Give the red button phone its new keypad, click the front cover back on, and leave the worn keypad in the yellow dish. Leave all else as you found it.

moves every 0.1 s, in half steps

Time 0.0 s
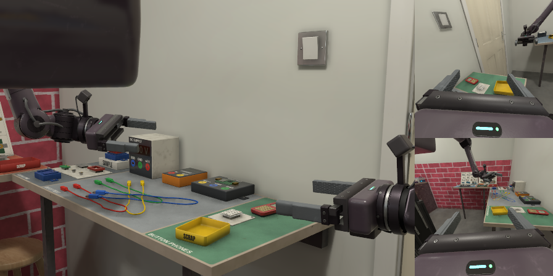C509 R536553420422507563562494578110e558484325 L465542509598507479478532408110e377467496

R499498497 L499498497
B502503503
B509512510
B517524519
B524534528
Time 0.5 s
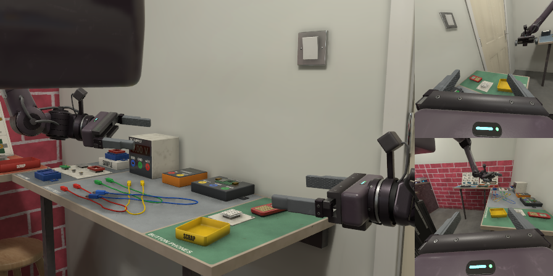C509 R535552430420506560559493580110e559484334 L460541516598507484482532407110e373467500

B530542535
B533547539
B533548539
R497498492 B532546538
B528541534
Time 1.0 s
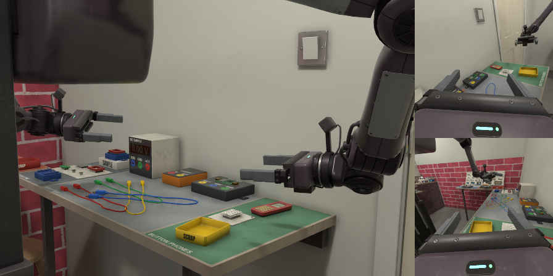C509 R523553477412507547547494588110e562484383 L436543551600507498496532405110e354467520

B523533528
B516523519
B508511510
hold
hold
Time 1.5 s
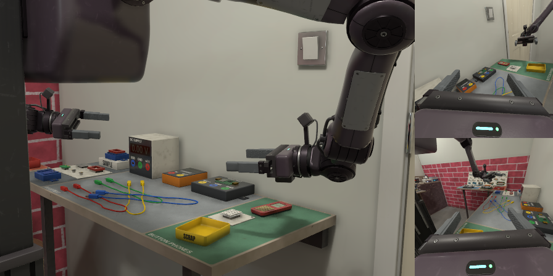C509 R517552491410507542542494590110e561484403 L427542560600507503501532405110e344466527

hold
hold
hold
hold
hold
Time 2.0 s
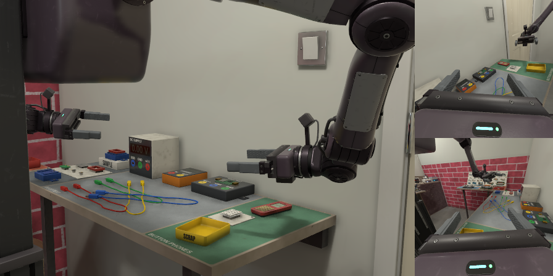C509 R517553491410507543542494590110e561484404 L427542561600507503501532405110e344467527

hold
hold
R502500496500500500460 L502498496500500500462
R507502503494506493460 L511502496497496503500
R518506508489510486460 L524504491493490506500
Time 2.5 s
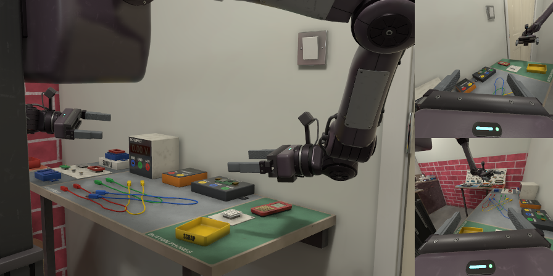C509 R519553492411511545545495589106e561483403 L429543560600508505503530405110e345467527

R537510515484514482500 L549510478491486509500
R554518522479518479460 L574516468490484513500
R567522530478518477460 L590516462490484513500
R575524538480518476460 L595518460488484512500
R573528542480520476460 L596520462488484512500
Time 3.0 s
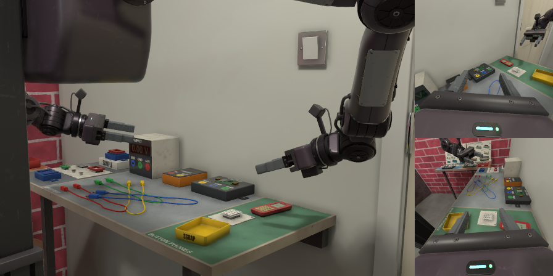C509 R536559500425538554559501581065e563476405 L451548551596520519515521403072e344468527

R571532543478520477460 L596522462488484512500
R569534547478518477460 L596522462488484512500
R563538550478518475460 L594524461488484512500
R549542551478520475470 L596524462488484512500
R538542548479520478500 L596524462488484512500
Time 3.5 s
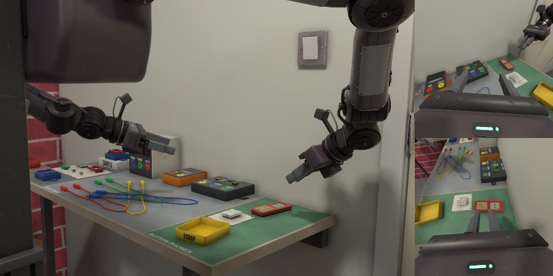C509 R553570514447564555573502569012e563475417 L479555541589533530528512405072e347495520

R523536537479518478500 L596524462488484512500
R509526524481516478500 L594526461488482512500
R501512512489510486500 L593526463488482512500
R499504502496504494500 L593530463488484512500
R499500497 L595532464488484512500
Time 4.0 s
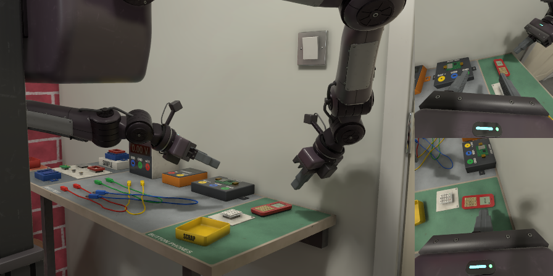C509 R555575519461576551579500561000e561474425 L506563531579547539542505409072e370524509

L596534467488484512500e623552490
L595536469488484512500e630526517
L591538473488484512500e629510521
L581540482488484512500e618508496
L567542488489484510500
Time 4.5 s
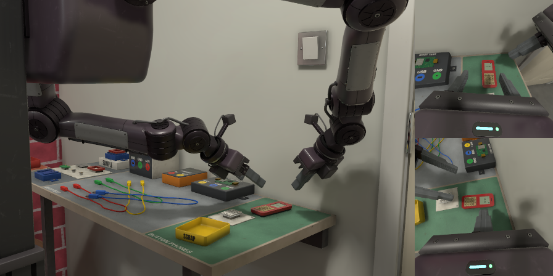C509 R555576519461576551579500561000e561474424 L532574525566561545555501417072e404532509

L543534493490486508500
L518522499492490507500
L503510503496494505500
hold
hold
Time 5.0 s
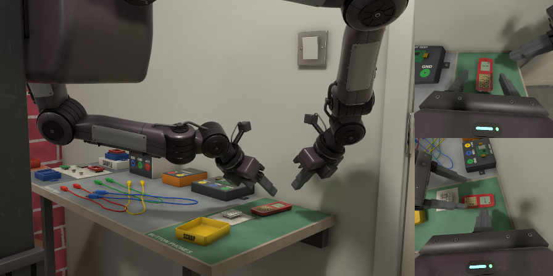C509 R555575519461576551579500561000e561473424 L536579525560566546561500421072e414533505

hold
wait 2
R498498499
L494498499
R494496499 L494496499
hold
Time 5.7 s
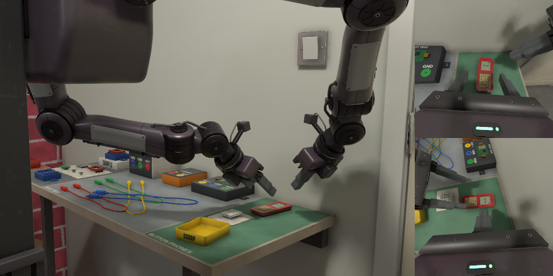C509 R555575519461576551579500561000e561473424 L536578524560566546561500421072e414533505

hold
hold
R497500501 L505508502500500500494
R495502506 L513518506
R484514521 L525538513
R472526538 L529554518
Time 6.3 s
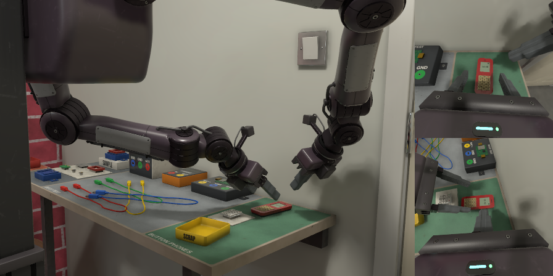C509 R554577521461576551579500561000e561475427 L539583526560566546561501421072e418532504

R464538552 L523548513
R465542554 L510532507
R470532537498500499500 L501516503
R483516519
R492506507
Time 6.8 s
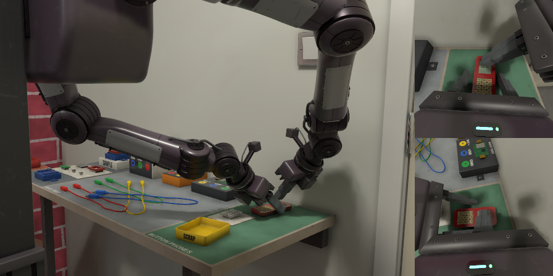C509 R547586532460577550579501561000e555483439 L543592528560566546561500421066e423532502

hold
hold
L498498499500500500460
L498498499500500500460
L497498501500500500460
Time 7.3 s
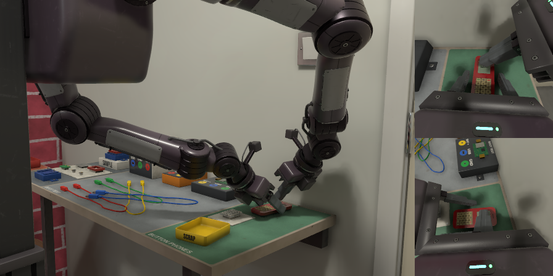C509 R547587533461577551579500561000e554483439 L543592528560566546561500421066e423532502

hold
L496498498501500498460
L496498498501500498460
L496498498498500499490
L498498499498500499490
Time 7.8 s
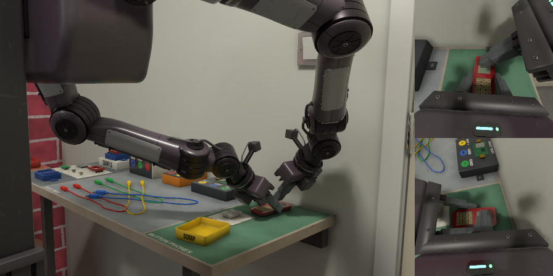C509 R547587533461577551579500561000e554483439 L543591528560566546561500421048e423532502

L497498501500500500490
hold
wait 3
R496504498
R496514498
R497520497501500498500
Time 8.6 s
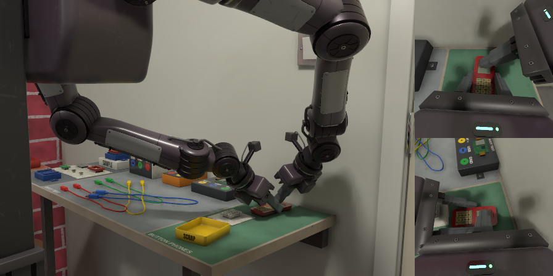C509 R547589532461577551579500561000e554485439 L543591528560566546561500421048e423532502

R497520497 L498498499
R498520495499502497500
R500524491496502498500 L499494497
R500526489495500498500 L499488497
R500528489 L499482497
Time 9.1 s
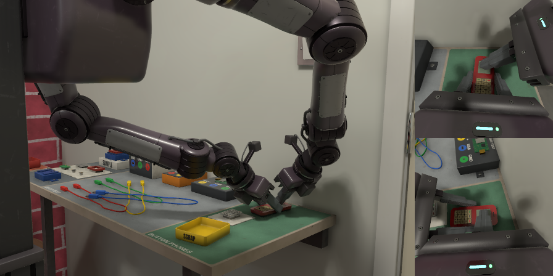C509 R546590532461576551579499561000e553486440 L543591528559566546561500421048e424531502

L499478497
L499476497
L495484498
hold
hold
R497516492496502500500
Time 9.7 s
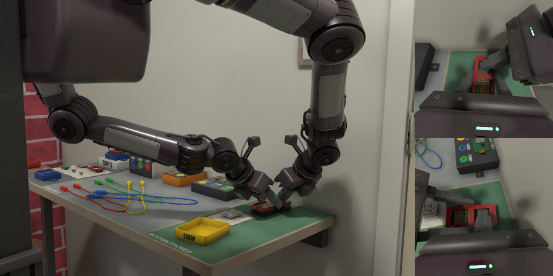C509 R547590532461576552579499561000e552487440 L543588528560566545560500420048e423532503

R498502495
R500480491498500499500
R504458486500500500500 L497496501
R513446477 L488490503
R518452469500500500540 L476482515e480502504
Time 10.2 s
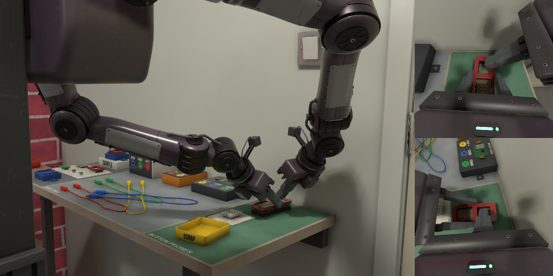C509 R549583530461576551580500561000e557481435 L542588529560566546561500421048e421532504

R514470473500500500540 L458474536
R503486484500500500540 L442468555
R480500486502500501540 L432466568
R461506485504500502537 L431464570
R440516486505500504500 L441470557e448496514
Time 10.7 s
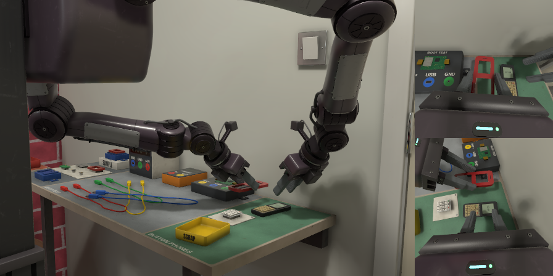C509 R547580524461575553580500560044e560478429 L527580544560566546561500421048e405532510

R433520492505500504500 L457478542e464498506
R452518498505500502500 L474486523
R476512505504500502500 L490494508
hold
L500500500
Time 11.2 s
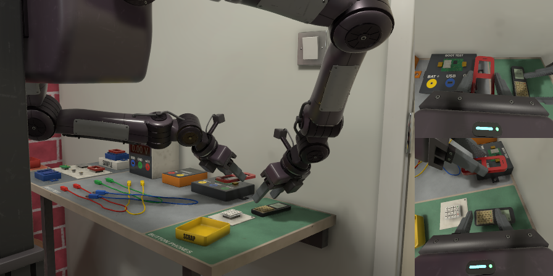C509 R536584524459573555580500560052e559482428 L521577550560566546561500421048e399531511

hold
hold
hold
R496508500
R495518502
R496522505500498500500
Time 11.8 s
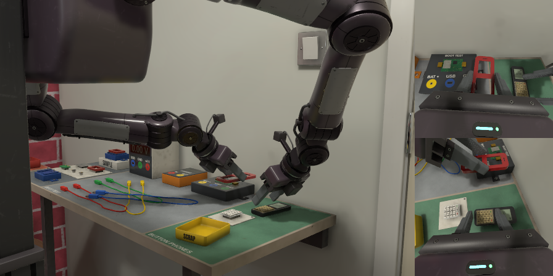C509 R536586524459573555580500560052e558483429 L521577550560566546561500421048e399531511

R496522505
R497516501
R498506499
hold
hold
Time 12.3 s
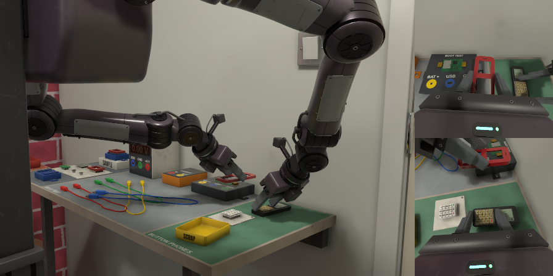C509 R536590525458572555579500561052e557486431 L521576550560566546561500421048e399531511

R497500497500500500485
hold
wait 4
R498500499500500500495
hold
hold
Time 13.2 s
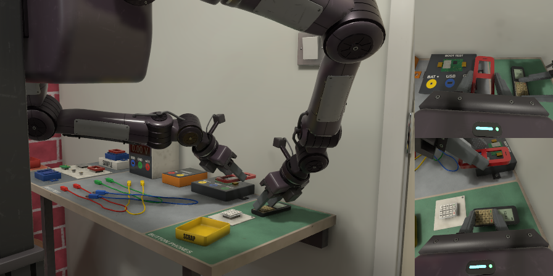C509 R536590525458572555579500561040e557486431 L521577550560566546561500421048e399531511

R494490495500496500500
R486478487500492500500
R468464468500490500500
R449458448500488500500
R434464433500486500500e517462466
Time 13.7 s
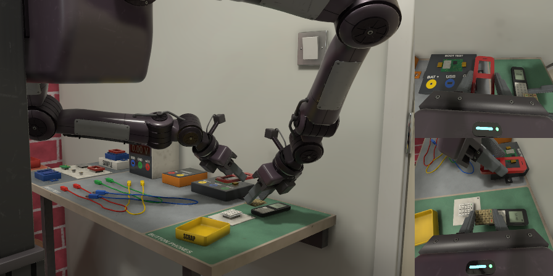C509 R528582516453572551574500568040e560480425 L521577550560566546561500421048e399531511

R423476423500486500500e513480456 L496498498
R421486423500486500500e509500451
R422494421500484500500
R420500420500484500500
R422506421500486500500e499516462
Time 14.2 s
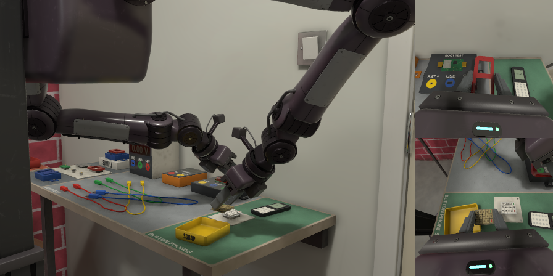C509 R506580494447572544563500577040e563477413 L521577550560566546561500421048e399531511

R434514433499486502500e496526470
R449520448499486502500e496520489
R470518469500490500500e498508504
R486510487
R496504498500498500500
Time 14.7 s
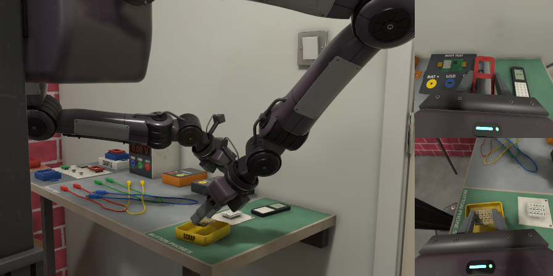C509 R497584485443572539557500582040e562481409 L521577550560566546561500421048e399531511

hold
R498498499
hold
R498500499
R498510499
R498520499
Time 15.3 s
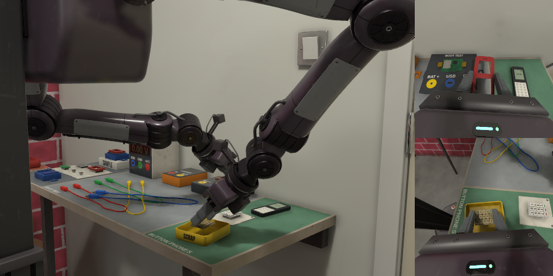C509 R497586485443572539556500583040e562482409 L521577550560566546561500421048e399531511

R501528498
R499530497501500498510
R499518497501500498507
R498504499
hold
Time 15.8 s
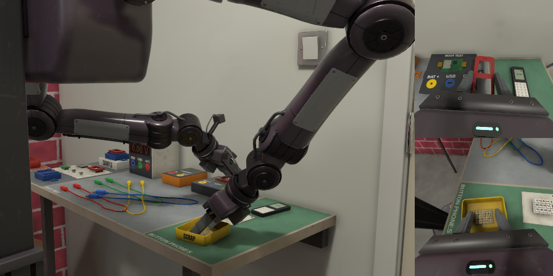C509 R497591484443572539556500583050e561485411 L521577550560566546561500421048e399531511

hold
hold
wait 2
R498488499
R500474504500502500505
R512458523498506499500
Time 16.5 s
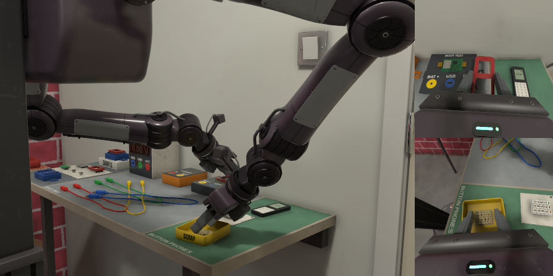C509 R497588485443572539557500582047e561484410 L521577550560566546561500421048e399531511

R526450545498510499500
R540460571499514497500
R548478588499514497500
R551494591498514499500
R547504585498514499500
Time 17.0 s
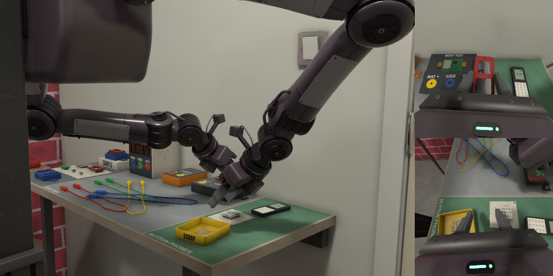C509 R509581505449574545566500575052e561481417 L521577550560566546561500421048e399531511

R535512564499514497500
R522516539501512498500
R510512516501508498500
R503504503
R500500500500502500500
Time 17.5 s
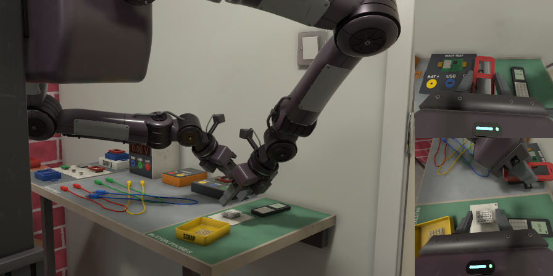C509 R515584515454574548572500569052e560484423 L521576550560566546561500421048e399531511

hold
hold
hold
hold
R496508500501500498497
R495516502501498498497
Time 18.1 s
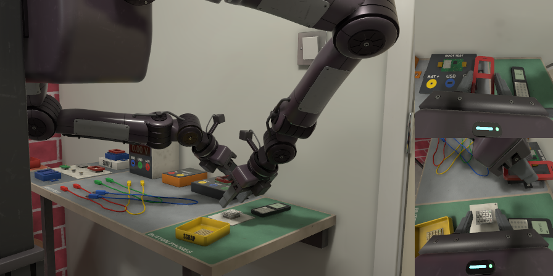C509 R515585515454574549573500569052e559484423 L521577550560566546561500421048e399531511

R495522502500498500500
R495524502e492510518
R496516500
hold
R499500497
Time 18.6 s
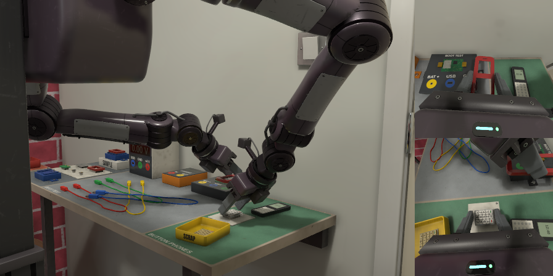C509 R514589516454574548572500569049e558486426 L521577550560566546561500421048e399531511

R499500497500498500487
hold
R498498499
hold
R498498499500500500495
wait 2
R504488500501504498500
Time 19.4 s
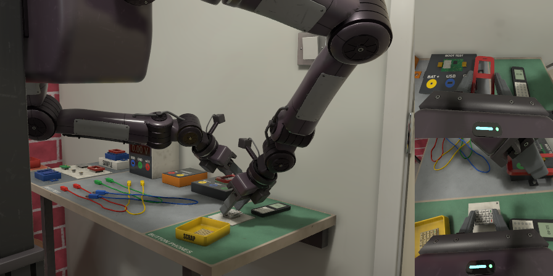C509 R514589516454574548572500570040e558486426 L521577550560566546561500421048e399531511

R517480501502506496500
R545474503500506496500
R575474503500508496500
R592486504500508496500
R594498505500508496500
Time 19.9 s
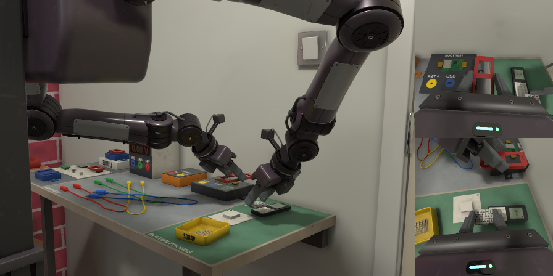C509 R532584517460576551576497564040e560482422 L521577550560566546561500421048e399531511

R572508506500508496500
R543512506500506496500
R516508503499504497500
R503502499
hold
hold
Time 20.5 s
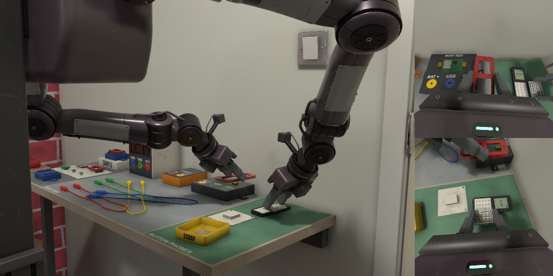C509 R541586518464577552579495561040e560483423 L521577550560566546561500421048e399531511

hold
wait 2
R490498508
R483500519
R476506529
R473510532
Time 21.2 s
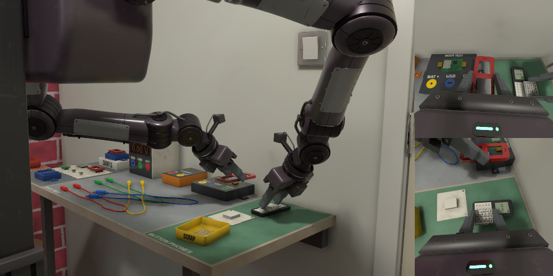C509 R538587522464577552579496561040e559484426 L521577550560566546561500421048e399531511

R481510522501500498500
R492506507
R496504500
R496502498
R495500498
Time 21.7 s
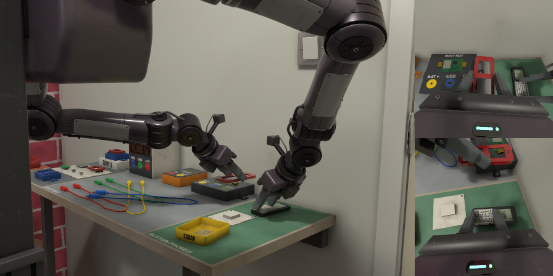C509 R536590525464577553579495561040e557486429 L521576550560566546561500421048e399531511

R494500499
R494500499500500504500
R496500498501498507500
R498500499501498507500
R498500499502500505500
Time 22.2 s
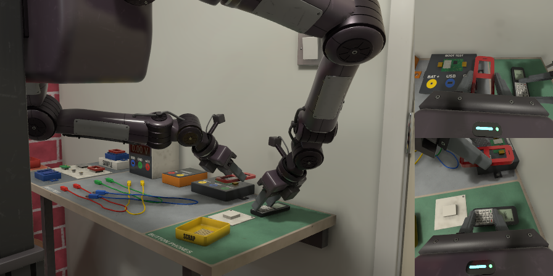C509 R535590525460575553579498562040e557487429 L521577550560566546561500421048e399531511

R498502499501500503500
R498502499499500502500
hold
hold
R496498498
R496496498500500500510
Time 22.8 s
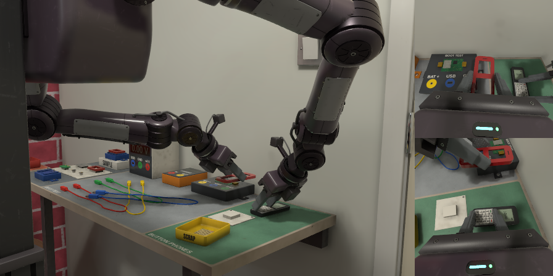C509 R535590525459574553579500562040e557488429 L521577550560566546561500421048e399531511

R498496499500500500508
hold
hold
hold
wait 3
R500488496
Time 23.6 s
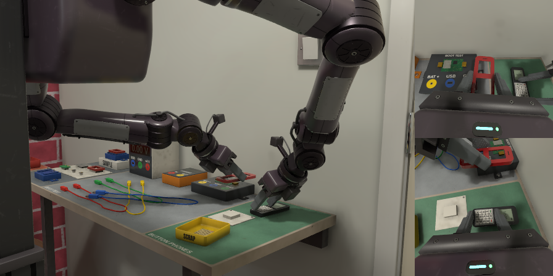C509 R535590525459574553579500562048e557487429 L521577550560566546561500421048e399531511

R507474490
R524458471502500501500 L499498497
R541450453 L503498493
R557456438502500501500 L520498476503498503500
R561464433 L538500460504498506500
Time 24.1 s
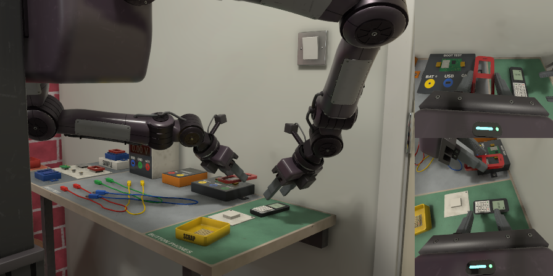C509 R544579515459574554579499562048e562480418 L523577548559566546561501421048e401531511

R553476441501498503500 L555504441502498505500
R539486458 L564512430502500505500
R519494478 L566524431504500506500e587498473
R503498493500500500500 L558534439502498505500
L538538456502498505500
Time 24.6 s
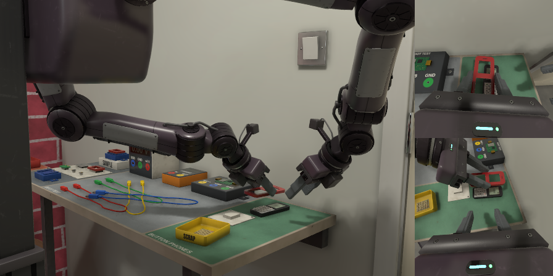C509 R554576506457573554578500562048e563476410 L540582531554568549562507422048e422531506

L517536477502500505500
L504522491
L497506497
L496500498500500500500
hold
